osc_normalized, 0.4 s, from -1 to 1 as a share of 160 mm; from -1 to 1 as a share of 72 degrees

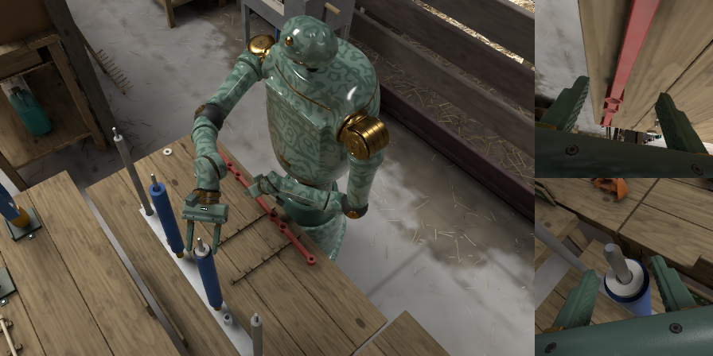R 609 206 458, 55 54 -64, 70 -72 0, 56. L 235 -78 79, -2 -58 -81, 100 -4 0, 70. Base. Camera 779 697 1443, -36 -46 -81, -79 61 1

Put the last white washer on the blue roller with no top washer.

[-0.145, -0.157, 0.012, 0.000, -0.002, -0.007, -0.01, 0.000, 0.000, 0.000, 0.000, 0.000, 0.000, -0.28, 0.000, 0.000, 0.000]
